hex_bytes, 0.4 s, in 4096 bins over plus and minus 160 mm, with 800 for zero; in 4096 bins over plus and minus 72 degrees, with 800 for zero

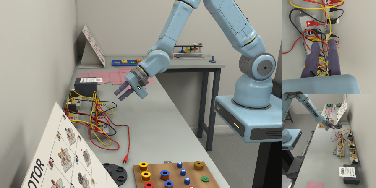R -74 344 989, -74 60 -31, -53 -80 -28, 18. Base. Camera 511, 1 33 94, 100 -2 0

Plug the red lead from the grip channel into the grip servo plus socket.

A1980E82476895E39CBEA800800800
